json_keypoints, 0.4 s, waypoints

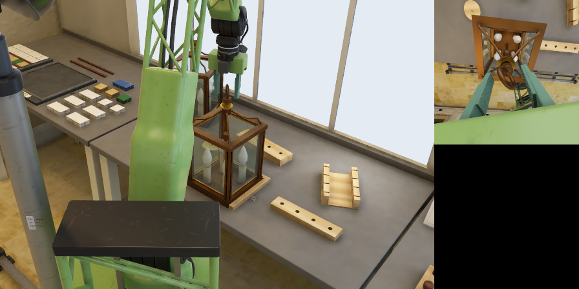R 622 -170 354, 0 0 -100, -36 -93 0, 55. Base. Camera -706 -120 1029, 84 -1 -54, -1 -100 2
{"arm": {"points": [622.1, -170.2, 474.5, 635.7, -135.0, 354.5, 608.7, -205.5, 354.5]}, "base": [0.0, 0.0, 0.000]}

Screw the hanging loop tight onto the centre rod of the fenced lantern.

{"arm": {"points": [622.1, -170.1, 474.1, 612.8, -133.5, 354.1, 631.6, -206.6, 354.1]}, "base": [0.0, 0.1, 0.000]}
